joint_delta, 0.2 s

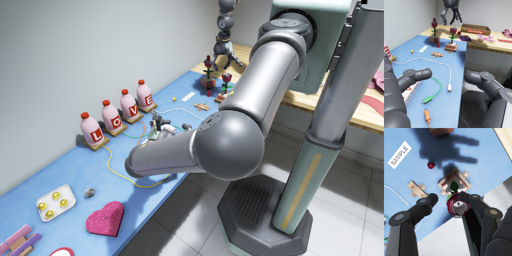R joints 113 37 -119 130 -72 0 -48, 420 -188 971, 9 -9 -99, -67 -74 1, 31, tips 0 -25 145, 23 103 129, 0 24 147, -23 102 130. L joints 89 97 -128 106 -15 67 127, 350 319 993, 13 -98 -14, -99 -14 0, 46, tips 0 33 129, 23 -96 135, 0 -31 131, -23 -103 129. Torso joints 767. Base. Camera -28 801 1492, 42 -63 -65, -85 -52 -4

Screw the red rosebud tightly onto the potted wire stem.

R463488487414528501380502t500499500i500500500m500501500r500502499 L500500500500500500501501t500500500i500496496m500500500r500500500 B500500500
